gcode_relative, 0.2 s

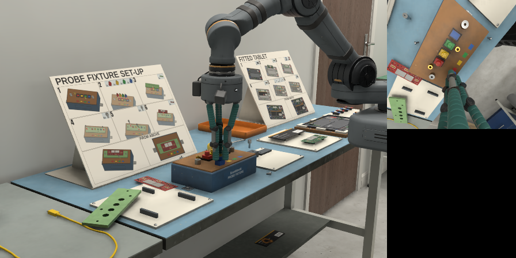R 350 496 82, 0 0 -100, -25 -97 0, 12. Base. Camera -339 1499 429, 59 -77 -23, -79 -61 1

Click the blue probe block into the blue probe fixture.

G91 G1 X-0.2 Y-0.2 Z9.9 A0.0 B0.0 C0.0 S8.9
